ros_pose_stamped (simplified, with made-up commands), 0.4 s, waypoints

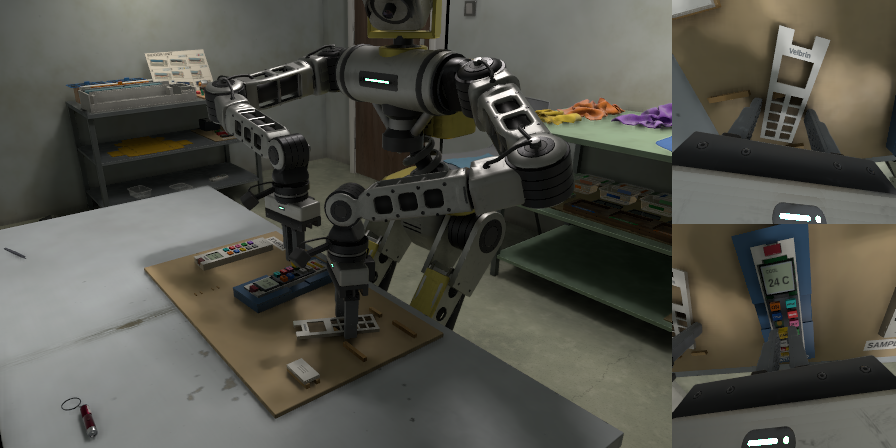R 371 51 789, 0 -1 -100, 10 -100 1, 13. L 393 235 741, 5 1 -100, -44 -90 -3, 60. Base. Camera 895 871 1250, -56 -74 -38, -79 61 -2
right_pose: {position: {x: 0.3714, y: 0.0506, z: 0.7892}, orientation: {x: 0.999, y: 0.048, z: -0.002, w: 0.003}}
right_gripper: {position: 0.0129}
left_pose: {position: {x: 0.3932, y: 0.2348, z: 0.7405}, orientation: {x: -0.974, y: 0.226, z: -0.021, w: 0.008}}
left_gripper: {position: 0.0605}
base: {forward: 0.0000, left: 0.0000, turn_left: 0.000}

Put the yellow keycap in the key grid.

right_pose: {position: {x: 0.3742, y: 0.0566, z: 0.7785}, orientation: {x: 1.000, y: 0.021, z: 0.001, w: 0.002}}
right_gripper: {position: 0.0102}
left_pose: {position: {x: 0.3934, y: 0.2347, z: 0.7416}, orientation: {x: -0.974, y: 0.226, z: -0.021, w: 0.005}}
base: {forward: 0.0005, left: -0.0001, turn_left: 0.000}
